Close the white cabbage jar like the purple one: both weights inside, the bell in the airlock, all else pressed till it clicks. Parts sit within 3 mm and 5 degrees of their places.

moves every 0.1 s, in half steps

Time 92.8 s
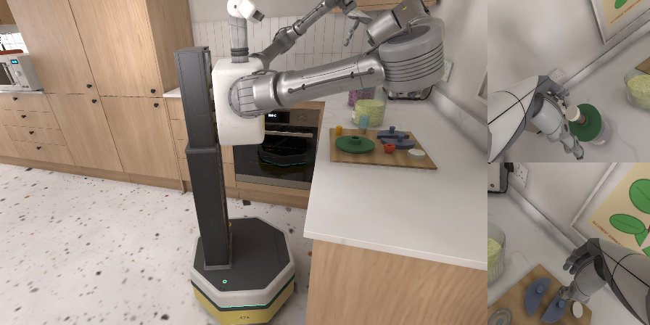C529 R632565467504600504600496492031t515526634i525573635m506573635r489543571e581524383 L636531580500600500405500532104t509510633i525388635m506387635r489387631e552527634

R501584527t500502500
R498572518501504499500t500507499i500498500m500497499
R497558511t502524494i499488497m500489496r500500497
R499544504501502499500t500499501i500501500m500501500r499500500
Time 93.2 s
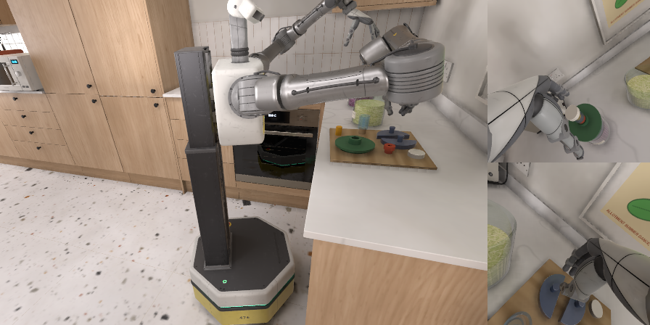C529 R633581472505600504599495489016t516536632i525568635m506568633r490543571e585532387 L636531580500600500405500531104t509510633i525388635m506387635r489387631e552527634

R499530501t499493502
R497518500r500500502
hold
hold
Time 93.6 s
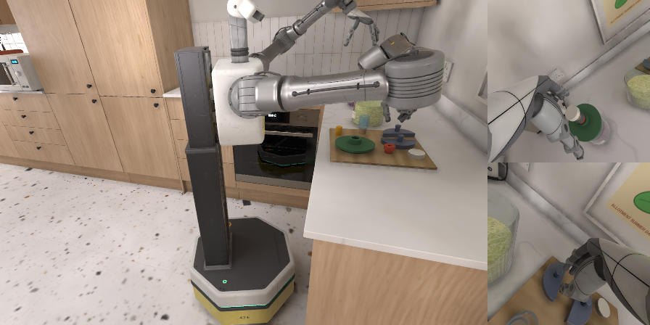C529 R633586472506600505599495488028t515529634i526572635m506573635r489543571e586534387 L636531580500600500405500531104t509510633i525388635m506387635r489387631e552527634

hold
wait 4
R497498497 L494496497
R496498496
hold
